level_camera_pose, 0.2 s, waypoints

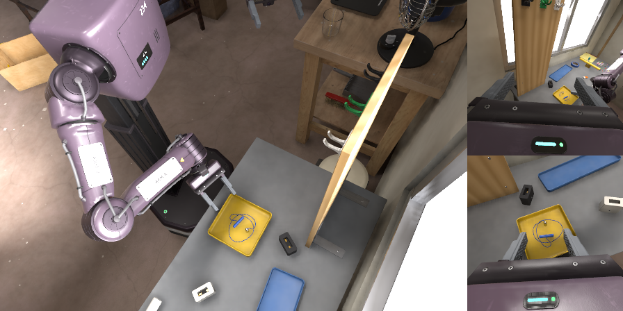R -140 964 358, 49 69 -53, -74 0 -68, 66. L 56 605 735, 23 26 -94, -96 -9 -26, 110. Camera 1117, -10 88 47, 99 11 0
R465741340549569447426500432066 L514651434523526406404491474110

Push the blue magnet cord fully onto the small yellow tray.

hold
